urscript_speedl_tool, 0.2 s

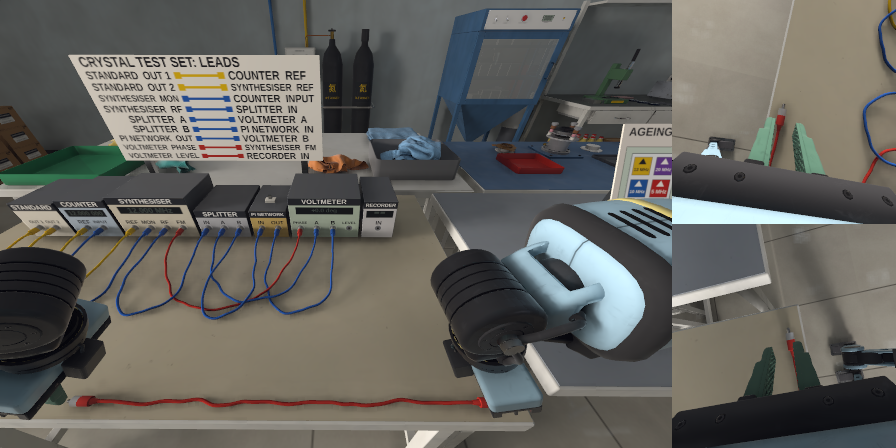R 219 375 135, 41 91 1, 1 1 -100, 24. L -372 370 131, -43 90 0, 0 0 100, 24. Base. Head 0 37. Camera 443, 0 60 80, 100 0 0

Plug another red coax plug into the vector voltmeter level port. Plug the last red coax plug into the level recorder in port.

speedl(in_tool([-0.021, 0.031, 0.095, -0.04, 0.00, 0.08]), a=5) # right
rq_move(200) # right
speedl(in_tool([-0.016, -0.009, 0.102, 0.02, 0.00, -0.04]), a=5) # left
rq_move(200) # left
set_base([0.000, 0.000, 0.00])
set_head([0.00, 0.00])
